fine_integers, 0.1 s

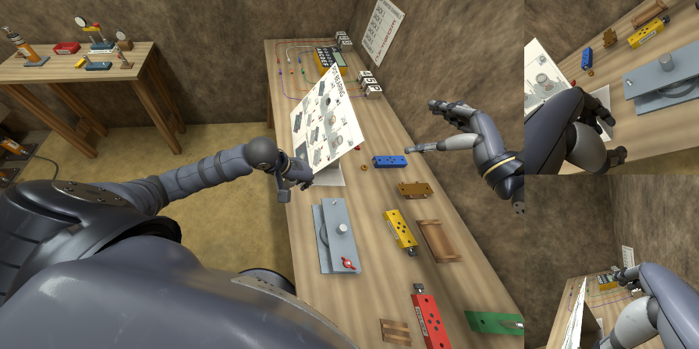R 560 -150 369, 36 77 -53, 89 -11 43, 96, tips 15 -12 123, 21 106 124, 4 106 125, -13 107 122, -28 104 102. L 411 62 151, 0 0 -100, -68 74 0, 18, tips 15 -23 124, 15 -70 125, 6 -44 75, -10 -41 66, -22 -39 60. Base. Camera 113 30 678, 48 24 -84, 44 -90 0
56022,-14997,36895,-16934,-18772,-13321,9600,1500,-1206,12306,2110,10566,12424,398,10634,12532,-1251,10669,12162,-2812,10436,10222,41136,6179,15085,11417,-29220,39,1835,1474,-2343,12419,1542,-6994,12492,638,-4362,7483,-969,-4052,6644,-2150,-3923,5992,0,0,0

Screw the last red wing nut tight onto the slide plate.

55971,-14979,36889,-16943,-18770,-13323,9600,1492,-1200,12307,2112,10562,12425,393,10631,12533,-1256,10666,12164,-2816,10434,10224,41141,6172,15085,11419,-29223,40,1879,1496,-2268,12394,1553,-6959,12490,583,-4374,7423,-970,-4054,6667,-2132,-3923,6011,835,43,1191
